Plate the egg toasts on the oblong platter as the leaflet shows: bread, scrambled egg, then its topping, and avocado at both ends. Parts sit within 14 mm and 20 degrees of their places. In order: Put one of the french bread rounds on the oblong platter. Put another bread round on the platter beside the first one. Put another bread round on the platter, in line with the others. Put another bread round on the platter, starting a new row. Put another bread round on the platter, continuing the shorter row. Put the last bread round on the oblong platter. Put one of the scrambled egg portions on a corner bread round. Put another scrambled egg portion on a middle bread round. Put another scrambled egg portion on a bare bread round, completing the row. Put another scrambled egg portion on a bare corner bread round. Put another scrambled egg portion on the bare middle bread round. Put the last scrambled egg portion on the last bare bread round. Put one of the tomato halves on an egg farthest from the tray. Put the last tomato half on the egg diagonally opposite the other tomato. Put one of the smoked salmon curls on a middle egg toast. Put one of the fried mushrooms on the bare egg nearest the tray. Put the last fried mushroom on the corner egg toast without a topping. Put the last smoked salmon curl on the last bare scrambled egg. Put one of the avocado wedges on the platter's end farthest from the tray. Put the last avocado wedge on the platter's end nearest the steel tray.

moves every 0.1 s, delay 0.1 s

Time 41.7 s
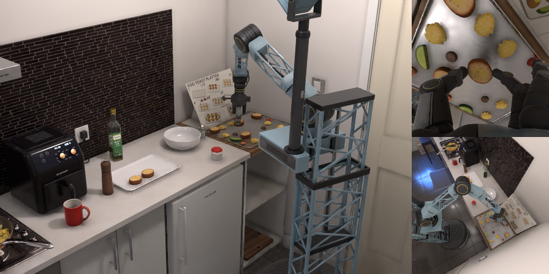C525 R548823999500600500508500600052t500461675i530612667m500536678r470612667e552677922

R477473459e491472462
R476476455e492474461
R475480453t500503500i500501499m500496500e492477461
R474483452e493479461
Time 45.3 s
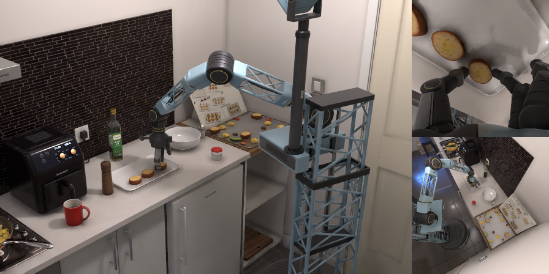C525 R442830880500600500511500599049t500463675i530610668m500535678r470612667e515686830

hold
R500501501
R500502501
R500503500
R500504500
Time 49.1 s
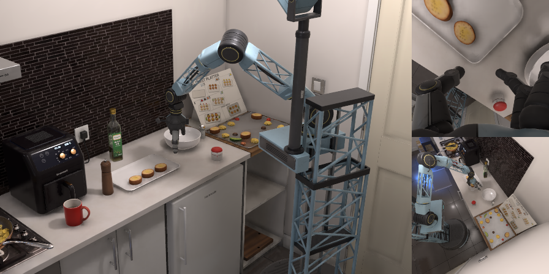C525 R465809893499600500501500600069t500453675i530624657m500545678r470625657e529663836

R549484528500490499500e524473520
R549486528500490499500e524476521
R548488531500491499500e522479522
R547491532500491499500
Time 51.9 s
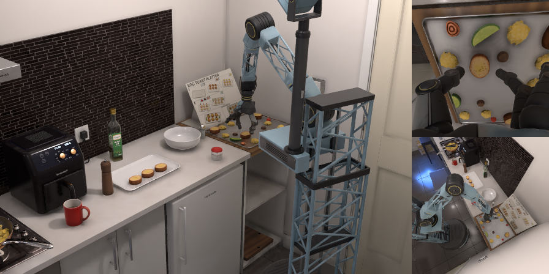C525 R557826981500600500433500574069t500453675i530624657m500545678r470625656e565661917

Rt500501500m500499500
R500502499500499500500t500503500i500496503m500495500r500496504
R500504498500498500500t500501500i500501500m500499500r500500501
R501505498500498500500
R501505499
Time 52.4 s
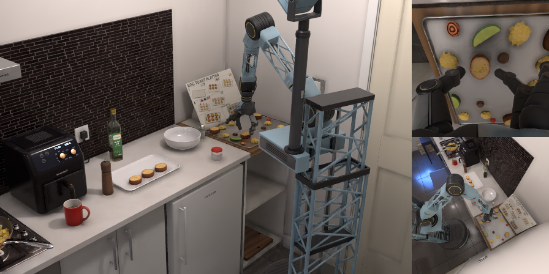C525 R557827981500600500432500573065t500454675i530624658m500543678r470624658e565661918

R500506499
R500506500
R500506500
R500505500
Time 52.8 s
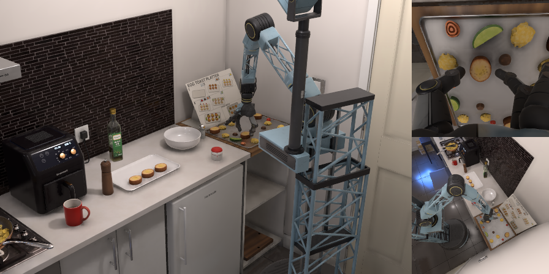C525 R557830981500600500431500573066t500454675i530625656m500544678r470624658e565662919

R500505500
R500505500
R500505500
R500503500
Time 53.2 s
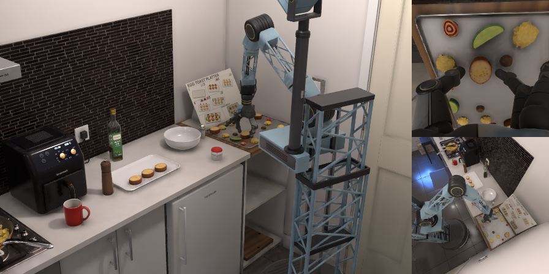C525 R557832981500600500431500573067t500454675i530625656m500544678r470624658e565664920

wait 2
Rt500502500m500498500
Rt500505500m500495500
hold
Rt500505500m500495500
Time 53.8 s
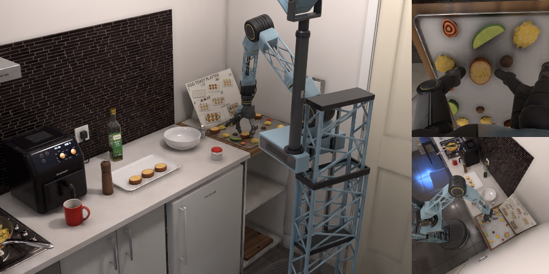C525 R557832981500600500431500573062t500456676i530625656m500541678r470624658e565664921

Rt500505500m500495500
Rm500495500
Rt500505500m500495500
Rt500505500m500495500
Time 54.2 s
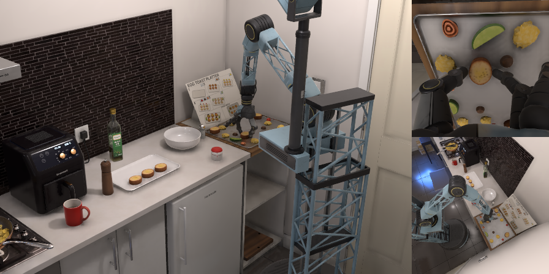C525 R557832981500600500431500573052t500461676i530625656m500536678r470624658e565664921

Rm500495500
Rt500501500i500498502m500496499r500500499
Rt500501500i500493506m500496499r500497502
Rt500503500m500494499r500496504
Ri500493506m500495499r500498502
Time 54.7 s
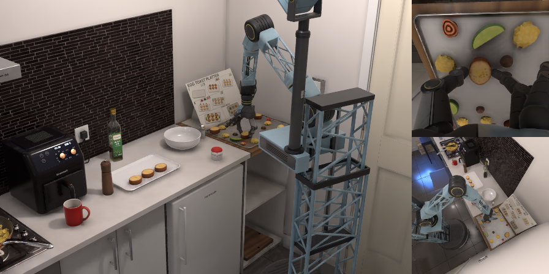C525 R557832981500600500431500573048t500462676i530622660m500534678r470619662e565664921

Rt500504499i500494505r500499500
hold
R500498500
R499491499r500495504
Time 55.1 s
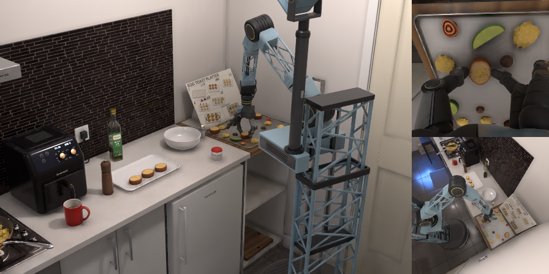C525 R557832981500600500431500573046t500464676i530615665m500533678r470616664e565664921

R498482496
R493473489
R488469481
R481469470t500502500i500501499r500500499
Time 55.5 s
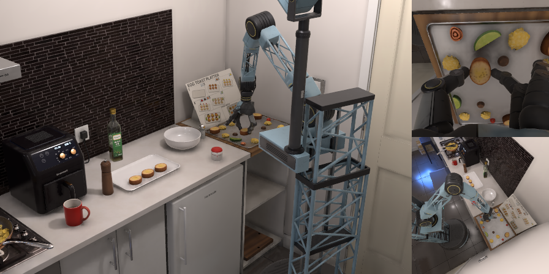C525 R555824978500600500431500573046t500464676i530614666m500533678r470612667e565659916

R475473461e491477459
R471477457r500500499e489480458
R469481455i500498501r500499501e490483459
R468484454499501500500e491485461
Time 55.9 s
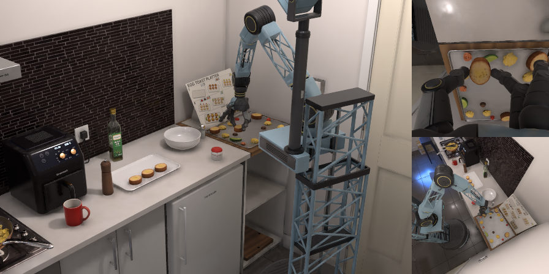C525 R545813962500600501431500573045t500464676i530615665m500533678r470611667e563649900

R468485454t500503499i500497502e491487462
R466486454i500497502e492489463
R466488455e492491463
R465490455
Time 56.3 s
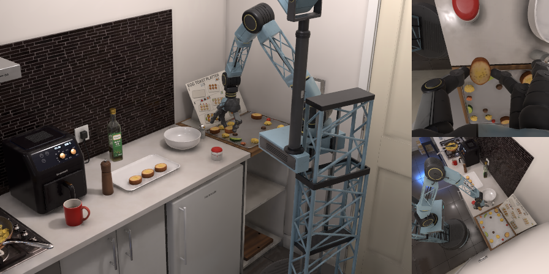C525 R531807943500600500432500573045t500464675i530611667m500533678r470610668e559643884

R464491455499501500500
R462492457
R460493458
R459495459
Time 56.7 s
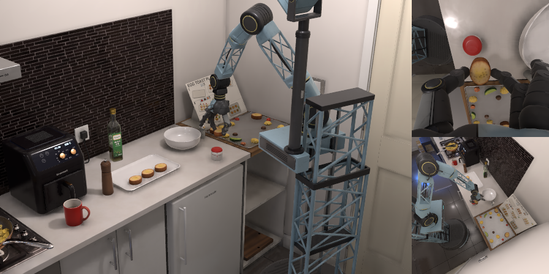C525 R516803925500600500433500574045t500465675i530610668m500532678r470610668e556641869

R458496460e487504470
R457496462500501500500
R455497463
R454499465
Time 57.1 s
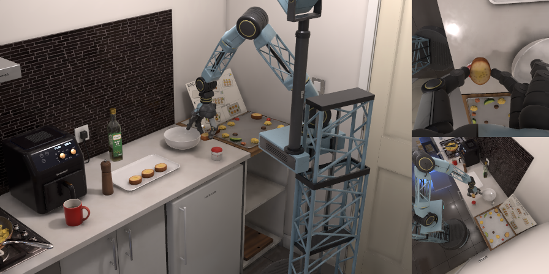C525 R498802908501600500434500575044t500465675i530610668m500532678r470610668e551643857

R453501466
R452501467500500501500
R452502468500501501500e480517479
R451503471e478520480
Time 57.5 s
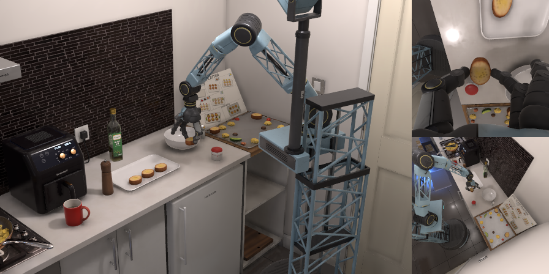C525 R478802894501600500434500575044t500465675i530610668m500532678r470610668e543648848

R450505472e477522483
R449507474e477525486
R448508476e476527488
R448509478499501501500e476530490
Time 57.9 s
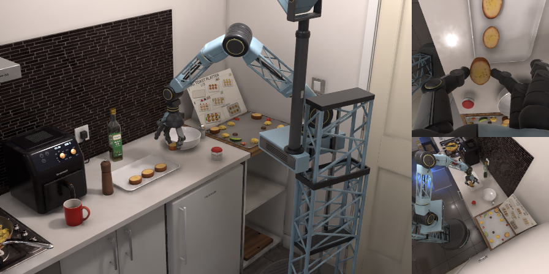C525 R457804883501600500435500576044t500465675i530610668m500532678r470610668e534657840

R448510479
R448512481
R447512482
R447514483500501501500
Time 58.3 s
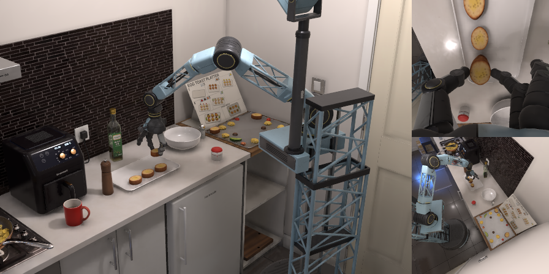C525 R432809874501600500435501576044t500465675i530610668m500532678r470610668e520676836

R448516484
R448518485
R450519486e476554502
R454521488
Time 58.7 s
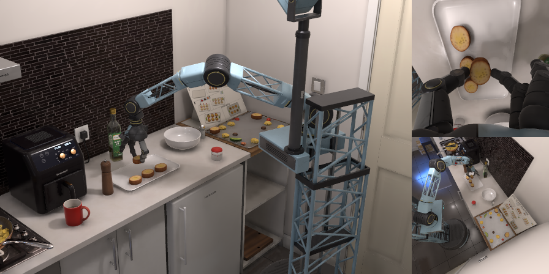C525 R413816868502600500436501577044t500465675i530610668m500532678r470610668e512691836

R460522489
R469522493
R478521496
R487517498
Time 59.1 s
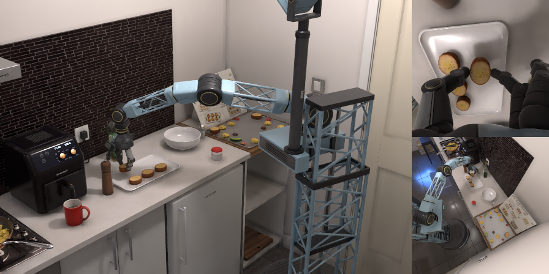C525 R398825863501600500436501577044t500465675i530610668m500532678r470610668e504715839

R493513500
R497506501
hold
R500499500
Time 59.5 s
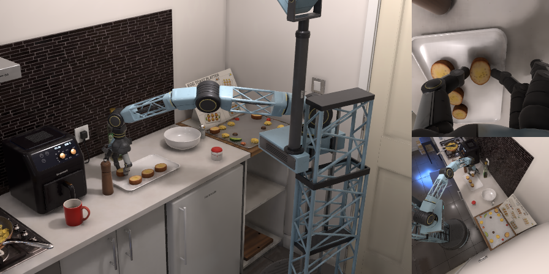C525 R395830863501600500436501577044t500465675i530610668m500532678r470610668e502724842

R501499500500500501500
hold
hold
R501501500
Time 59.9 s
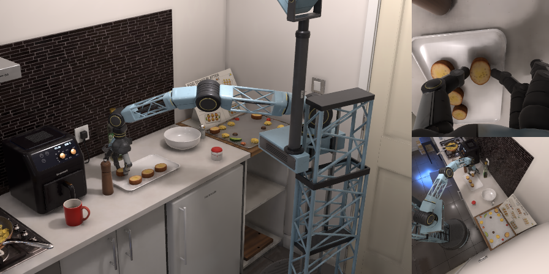C525 R395829863500600500436500577044t500465675i530610668m500532678r470610668e502722841

R500503500
R500505500
R500505500
R501505500
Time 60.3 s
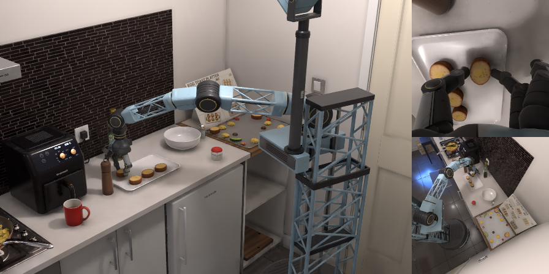C525 R395831863500600500436500577044t500465675i530610668m500532678r470610668e502723841

R501503500
R501502500
R500501500
hold
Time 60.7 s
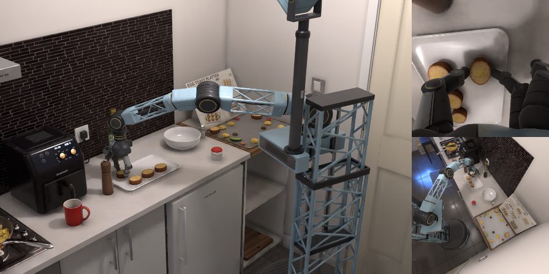C525 R395832863500600500436500577044t500465675i530610668m500532678r470610668e502724841

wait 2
Rt500501500m500498500
Rt500499500m500501500
hold
Rt500499500m500501500
Rt500499500m500501500
Rt500497500m500502500
Rt500494500i500503498m500506500r500503498
Ri500508494r500508494
Ri500511492r500511492
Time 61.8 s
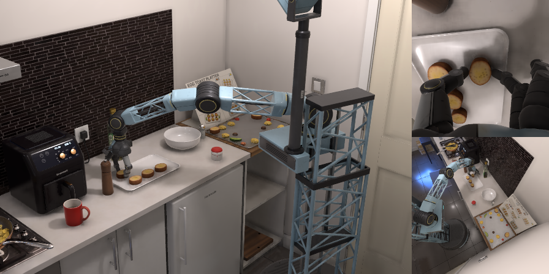C525 R395832863500600500436500577050t500462675i530611668m500535678r470611668e502724841

R500499500t500499500i500510492m500501500r500510492
R501494500t500497500i500507494m500504500r500507494
R501488500t500493500m500507500r500503497
R505479500t500491500i500503498m500509500r500505496
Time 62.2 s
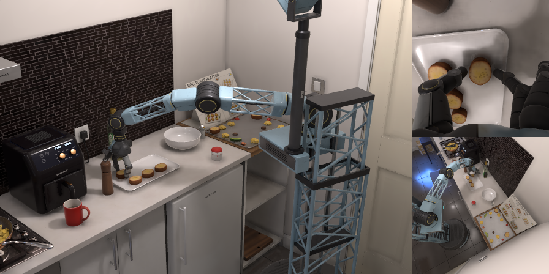C525 R395832863500600500436500577058t500458675i530622659m500539678r470621661e502724841

R510473501r500503497
R521473504500502500500r500505496
R532477508500504500500r500502498
R540482513500506499500e517450487
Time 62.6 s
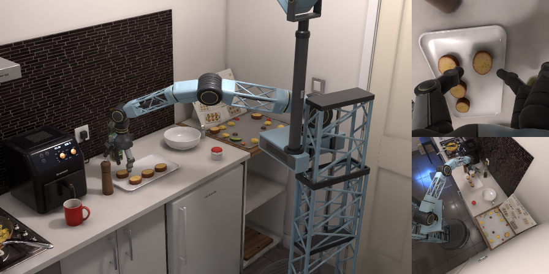C525 R399822863499600500437500578074t500450675i530625657m500548678r470623658e505711839

R543485517500508499500
R544487523500511499500
R544486527500514499500
R542486530500516499500
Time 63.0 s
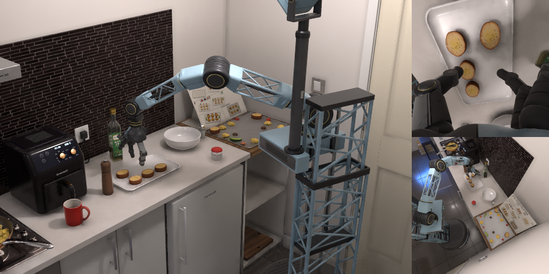C525 R416816870499600500446500584075t500450675i530625657m500548678r470625657e512691835

R540487531500518499500
R539487533500519499500e513476502
R538487535500519499500
R536488536500519499500
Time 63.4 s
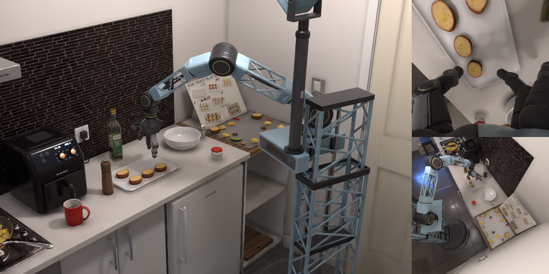C525 R433811883499600499469500595075t500450675i530625657m500548678r470625657e519677837

R535490538500519499500
R534491539500519499500
R534491540501520499500
R533493540500520499500e506492510
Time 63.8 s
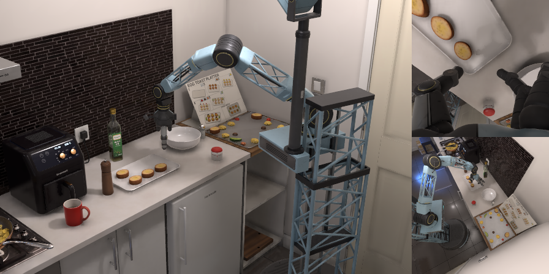C525 R448806898499600499497501600075t500450675i530625657m500548678r470625657e524669841

R531495542500519500500e504495512
R530497543500519500500
R529497544500519499500
R529497544500519499500
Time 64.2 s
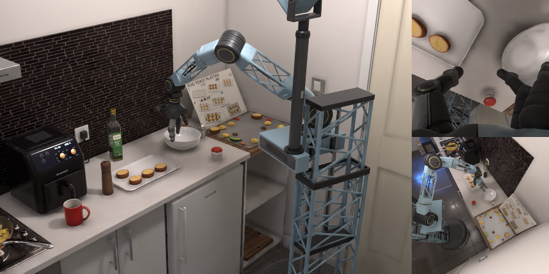C525 R461804915499600500525500597075t500450675i530625657m500548678r470625657e526667847

R528498544500519500500
R528499545500519500500
R527500545500519500500e497506519
R527501545501519500500
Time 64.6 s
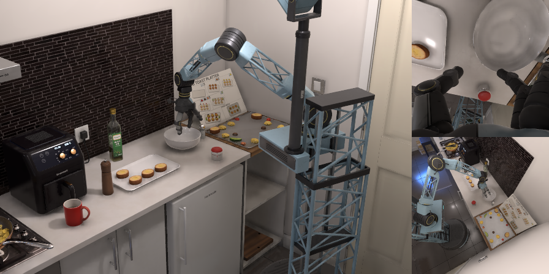C525 R473803933500600499551501586075t500450675i530625657m500548678r470625657e527667856

R527500545501519500500
R528499544500519500500
R529499544500519500500
R529500543500519500500
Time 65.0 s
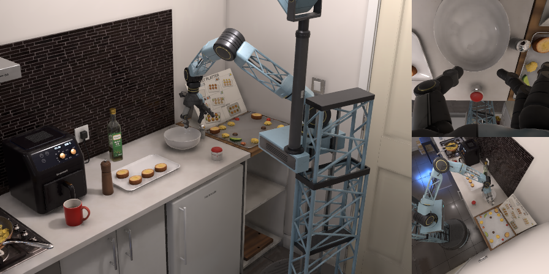C525 R484803952500600500573501568075t500450675i530625657m500548678r470625657e526669865

R530499543500519500500e500510523
R532498542500518500500
R532499541500516500500
R530502542501513500500
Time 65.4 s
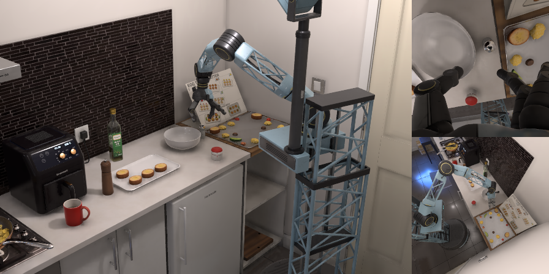C525 R497803970500600499589501546075t500450675i530625657m500548678r470625657e526673876

R528506544501510500500
R525513543500508500500e501519533
R522521540500505500500
R516528533500503500500
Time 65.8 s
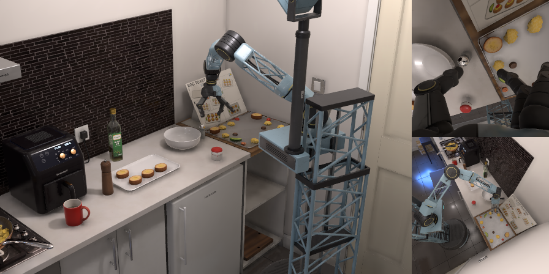C525 R509805988500600500595500531075t500450675i530625657m500548678r470625657e528679889

R511532523501501500500
R507532514
R503529507
R501523503
